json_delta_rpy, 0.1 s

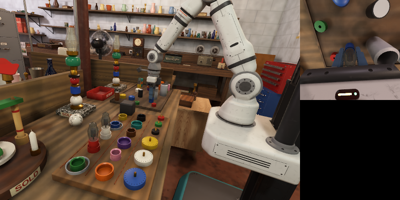R 498 -47 50, 0 0 -100, 18 -98 0, 29. Camera 167 747 340, 37 -86 -35, -90 -42 9

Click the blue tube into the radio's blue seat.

{"arm": {"position": {"x": 0.1, "y": 0.0, "z": 4.9}, "grip": 0.00}}
